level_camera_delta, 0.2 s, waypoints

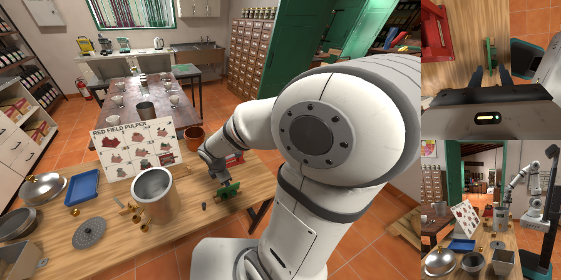R 66 556 359, 29 95 10, 37 -1 -93, 36. Base. Camera 719, 0 66 75, 100 0 0

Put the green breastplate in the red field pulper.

R502507503 B500500500
